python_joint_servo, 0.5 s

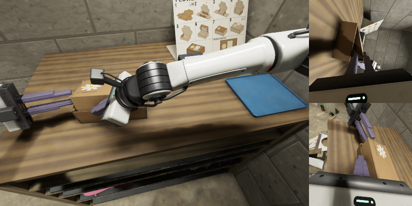R joints 95 16 -102 111 -121 38 29, 421 163 908, 27 68 -68, 96 -19 19, 0. L joints 7 76 -23 99 163 -53 8, 461 252 933, 38 -91 -15, 33 -2 94, 22. Torso joints 298. Base. Head -3 50. Camera 147 -4 1263, 64 -3 -77, -5 -100 0
right.servo_j([1.655, 0.279, -1.785, 1.931, -2.105, 0.662, 0.499])
right.gripper.move(0.000)
left.servo_j([0.117, 1.333, -0.394, 1.726, 2.841, -0.918, 0.135])
left.gripper.move(0.022)
torso.move(0.298)
base.move(0.000, 0.000, 0.000)
head.move(-0.053, 0.873)

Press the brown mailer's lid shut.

right.servo_j([1.654, 0.275, -1.790, 1.925, -2.096, 0.662, 0.492])
left.servo_j([-0.162, 1.346, -0.094, 1.676, 2.849, -1.037, 0.126])
head.move(-0.051, 0.872)
